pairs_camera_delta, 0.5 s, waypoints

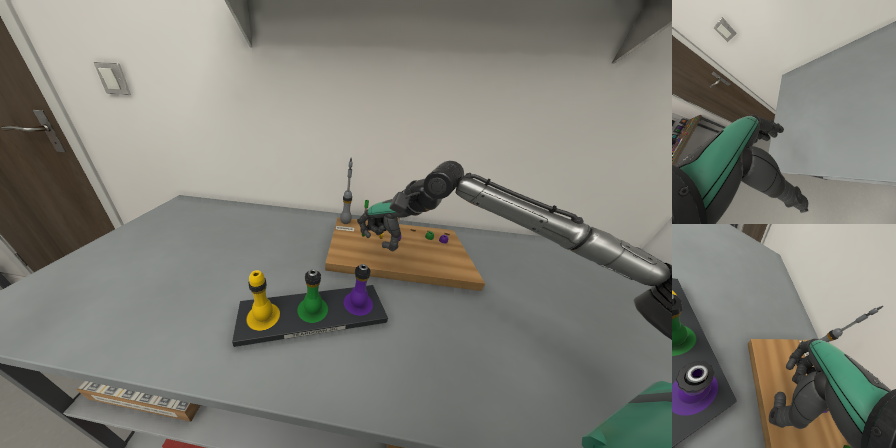R 99 48 554, -6 85 52, -67 -42 62, 23, tips 16 21 107, 16 73 108, 6 43 74, -10 40 66, -21 39 59. L -468 -2 239, -5 86 52, 35 50 -79, 96, tips 15 12 123, 21 -106 124, 4 -106 125, -13 -107 122, -28 -104 102. Base. Head -20 23. Camera 434, 5 -86 -51

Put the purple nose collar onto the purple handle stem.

R: position x=+166 y=-15 z=+105 rotation rx=-1.1 ry=+14.3 rz=+8.3 grip=+1 thumb thumb_x=+0 thumb_y=+0 thumb_z=+0 index index_x=+0 index_y=+0 index_z=+0 middle middle_x=+0 middle_y=+0 middle_z=+0 ring ring_x=+0 ring_y=+0 ring_z=+0 little little_x=+1 little_y=+0 little_z=-1 | L: position x=+0 y=+0 z=+0 | base forward=+0 left=+0 turn_left=+0.0
